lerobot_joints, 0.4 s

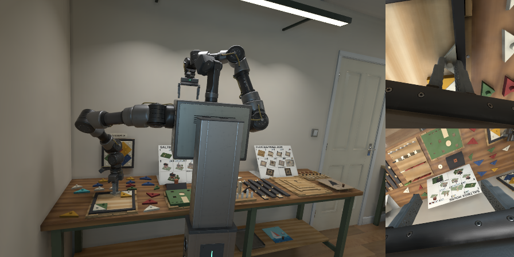R joints 162 -11 -120 82 -44 76 -162, 381 65 1452, 0 0 -100, 0 100 0, 110. L joints 71 71 -119 106 -45 -18 17, 327 491 838, 0 0 -100, 98 -21 0, 19. Torso joints 861. Base. Camera -903 260 1434, 97 -18 -14, -17 -98 8
{"right_j1.pos": 162.5, "right_j2.pos": -11.0, "right_j3.pos": -119.9, "right_j4.pos": 82.3, "right_j5.pos": -43.6, "right_j6.pos": 75.6, "right_j7.pos": -162.4, "right_grip.pos": 100, "left_j1.pos": 71.2, "left_j2.pos": 71.4, "left_j3.pos": -119.1, "left_j4.pos": 106.4, "left_j5.pos": -45.4, "left_j6.pos": -17.8, "left_j7.pos": 17.1, "left_grip.pos": 17, "t1.pos": 861.5, "forward.pos": 0.0, "left.pos": 0.0, "turn_left.pos": 0.0}

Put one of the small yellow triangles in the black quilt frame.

{"right_j1.pos": 162.5, "right_j2.pos": -10.9, "right_j3.pos": -119.8, "right_j4.pos": 82.4, "right_j5.pos": -43.6, "right_j6.pos": 75.6, "right_j7.pos": -162.4, "right_grip.pos": 100, "left_j1.pos": 73.6, "left_j2.pos": 72.9, "left_j3.pos": -117.9, "left_j4.pos": 108.3, "left_j5.pos": -49.0, "left_j6.pos": -17.2, "left_j7.pos": 19.7, "left_grip.pos": 17, "t1.pos": 861.5, "forward.pos": 0.0, "left.pos": 0.0, "turn_left.pos": 0.0}
